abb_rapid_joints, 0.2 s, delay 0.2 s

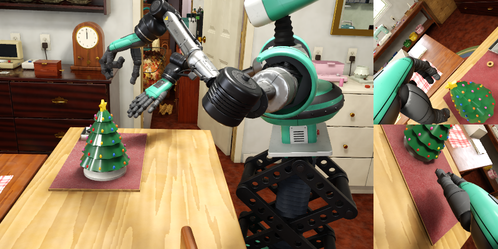R joints 68 30 -57 111 55 -78 11, 494 15 113, 6 -5 -100, 58 81 -1, 29, tips 56 104 74, 27 144 97, 4 153 102, -18 145 97, -40 123 85. L joints 112 77 -70 121 75 -84 45, 500 290 317, 13 1 -99, -99 -4 -13, 55, tips 15 -11 125, 24 -81 126, 6 -82 125, -10 -40 66, -22 -39 60. Torso joints 193. Base. Camera 56 1198 545, 25 -91 -34, -96 -28 4
T_ROB_R: MoveAbsJ [67.6,29.5,-56.7,111.1,54.9,-78.1,11.0], vmax, fine, tool0;
T_ROB_R: g_MoveTo 29.4;
T_ROB_R: Set_thumb [55.6,104.3,73.9];
T_ROB_R: Set_index [26.8,143.9,96.8];
T_ROB_R: Set_middle [4.4,153.5,102.0];
T_ROB_R: Set_ring [-17.6,144.6,97.1];
T_ROB_R: Set_little [-40.0,122.7,84.6];
T_ROB_L: MoveAbsJ [111.5,77.0,-70.1,120.9,75.3,-83.8,45.2], vmax, fine, tool0;
T_ROB_L: g_MoveTo 55.2;
T_ROB_L: Set_thumb [14.7,-11.5,124.6];
T_ROB_L: Set_index [23.8,-81.4,125.8];
T_ROB_L: Set_middle [6.4,-82.0,125.3];
T_ROB_L: Set_ring [-9.9,-40.1,66.1];
T_ROB_L: Set_little [-21.6,-38.7,59.6];
Set_torso [192.7];
Set_base [0.0,0.0,0.0];

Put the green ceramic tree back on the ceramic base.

Stop;
